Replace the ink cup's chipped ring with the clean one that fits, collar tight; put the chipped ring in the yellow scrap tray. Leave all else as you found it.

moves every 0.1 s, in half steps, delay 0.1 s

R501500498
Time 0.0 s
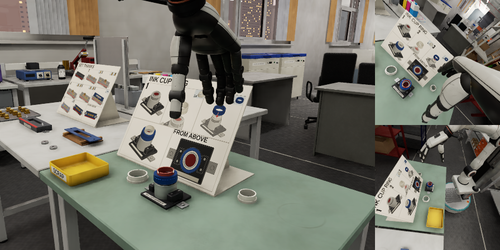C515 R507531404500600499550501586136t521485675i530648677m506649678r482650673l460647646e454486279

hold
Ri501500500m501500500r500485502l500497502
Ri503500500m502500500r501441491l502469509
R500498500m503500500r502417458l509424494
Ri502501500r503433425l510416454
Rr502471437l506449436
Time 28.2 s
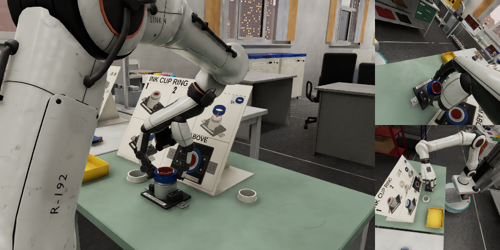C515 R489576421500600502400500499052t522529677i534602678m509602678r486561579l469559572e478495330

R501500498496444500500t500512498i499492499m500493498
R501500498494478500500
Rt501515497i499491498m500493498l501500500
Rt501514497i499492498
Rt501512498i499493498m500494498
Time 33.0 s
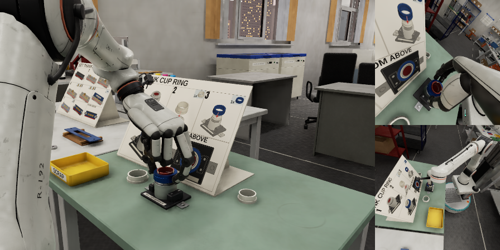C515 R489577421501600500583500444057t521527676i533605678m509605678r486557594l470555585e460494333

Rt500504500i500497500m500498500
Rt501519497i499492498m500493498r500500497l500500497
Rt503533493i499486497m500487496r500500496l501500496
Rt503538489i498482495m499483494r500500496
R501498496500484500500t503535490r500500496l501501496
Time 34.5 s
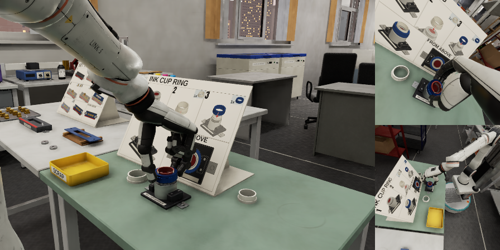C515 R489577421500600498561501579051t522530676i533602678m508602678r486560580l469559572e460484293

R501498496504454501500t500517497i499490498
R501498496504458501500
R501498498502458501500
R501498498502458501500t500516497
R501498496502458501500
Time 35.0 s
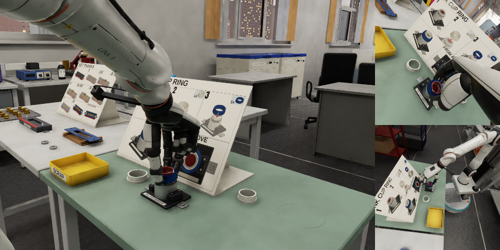C515 R489577421501600499523500597050t521530676i534602678m508602678r486561579l469559572e460485291

R503498497501458503500
R503498499499458502500t500515497i499491498
R501498498500458500500
R501498498502456501500
R503498499501450503500
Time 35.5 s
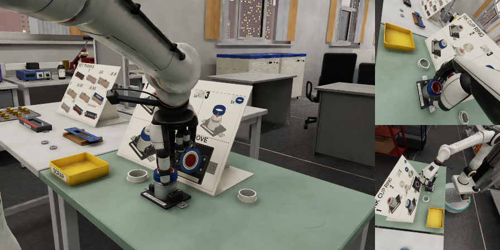C515 R489577421501600500487500599051t521530676i534602678m508602678r486561579l469559572e461485296

R503498499499444502500
R501498498499440502500t501516497
R501498498499432502500
R503498499499422502500
R503500499497414501500
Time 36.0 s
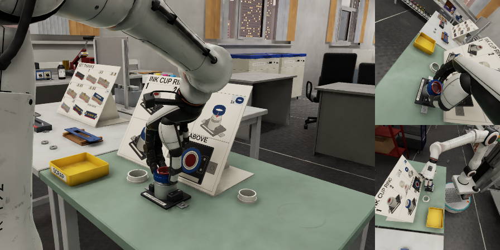C515 R489576421501600501430500571051t521530676i534602678m508602678r486561579l469559572e469487311

R501500498497406501500
R501498498495404502500
R501500498495406502500
R501500498496412500500
R501498498496442500500t501517497i499491499
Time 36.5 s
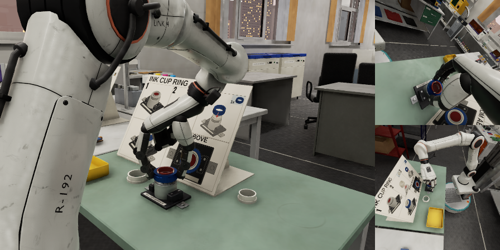C515 R489576421500600502400500492050t521530676i534602678m508602678r486561579l469559572e479497334

R500500500496476500500
hold
Rt500515497
Rt500513498i499493499m500493498
Rt500506499i500497499m500497499
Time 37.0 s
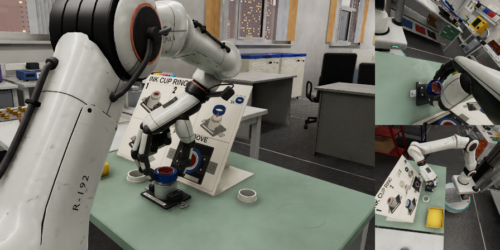C515 R489576421500600501402500481051t521530676i534602678m508602678r486561579l469559572e480499338

Rt501500500i500501500m500501500
Rt500499500
Rt500499500i500502500m500502500
Rt500498500i500502500m500502500
Rt500496500i500504500m500504500
Rt500495500i500505500m500505500r500500504l501497504
Rr500498505l501496505
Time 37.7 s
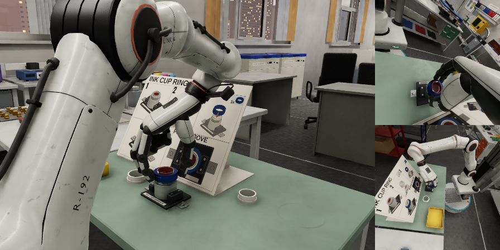C515 R489577421500600500402500481062t521525677i534608678m508608678r486561581l469558573e480499338

Rr500497510l501498507
Rr500499506l500499504
R501498498500526500500t500495500i500506500m501506500r500500505
R501498496500564500500r500500503l501500502
R501496496502586501500t500496500r500500503l501500502
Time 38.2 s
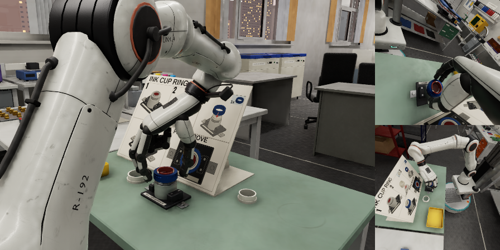C515 R489577421500600499400500496071t521520677i534613678m509613678r486558590l469555580e479496333

R500494496504594501500t500498500m500501500r500500503l501500502
R501496496504594500500r500499502l500500503
R501496496504592500500
R499496497504586500500
R499494497505576498500
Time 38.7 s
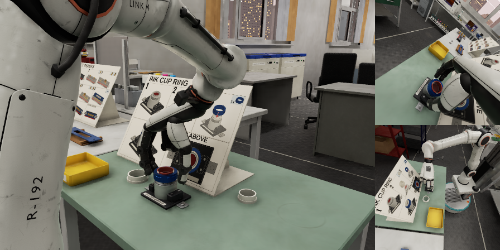C515 R489577420499600498432501573076t521518677i534615678m509615678r486557594l469555584e469486310

R499496497505568498500
R499496497505562498500
R501496498503556497500
R501496498503548497500
R499498497503544497500
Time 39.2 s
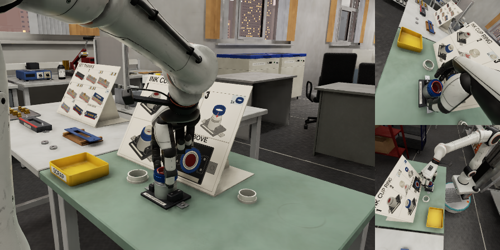C515 R489576420499600499486501599076t521518677i534615678m509615678r486557594l469556584e461485296

R499498497501542498500
R498498499501542498500
R500498500501542498500
R498498499501542498500
R500496500501542498500
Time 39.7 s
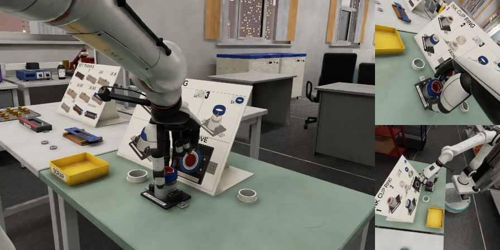C515 R489577420499600500530501595076t521518677i534615678m509615678r486557594l469556584e459485291

R500498500501540498500
R500500500501540498500
R498500499498548499500
R500500500498556499500
R502498501499558497500
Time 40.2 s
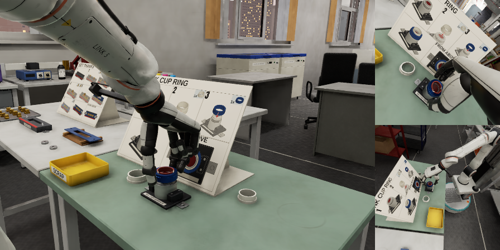C515 R489576420499600500564501577076t521518677i534615678m509615678r486557594l469556584e460484293

R501498498499568497500
R500500500498584499500
R500500500498594499500t500505500i500495500m500495500
R500502500496596499500t501509499i499496499m500496499r500500499l501500499
R500502500496600500500t500503500i500497500m500497500r499500500l501500500
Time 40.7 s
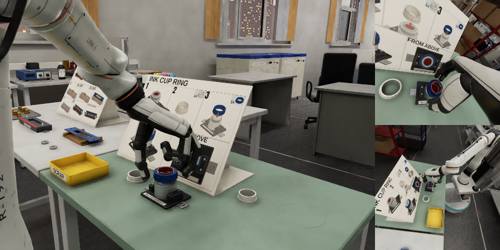C515 R489576420500600502600500503068t522522676i534612678m509612678r486557594l470556584e459487313

R500502500496600500500t500509499i500495499m500495499r500500499l500500499
R500502500497584501500t499499500i500499500m500499500r500500501l500500501
R498504499497546501500t500504500i500495500m500495500
R501502498t500497501i500491501m500491501
R501498496497502501500t501508499i500496500m500496499r500500499l501500499
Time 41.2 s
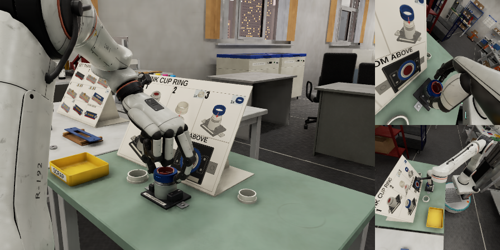C515 R489576421501600501585500447059t521526676i534607678m509607678r486557594l470555585e459493332

Rt502525495i499490498m499490497r500500496l501500496
Rt503539490i498485496m499485495
R501498498500482500500t503539489i498483496m499484495r500500496l501501496
R503498497500444500500t503539489i498481496m500482495r500500496l501501496
R503498497500412500500r500500496
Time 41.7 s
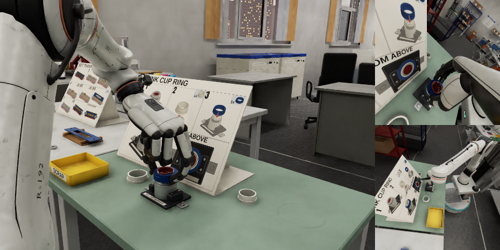C515 R489577421500600500593500464049t521531676i533602677m508602677r486557588l470556579e459491327

R501498496500402500500r500501496l500501497
R501498496503400499500t504540488r500501496l500501497
R501498496503400499500
R501498496503406499500r499501496l500501497
R501498496503420499500
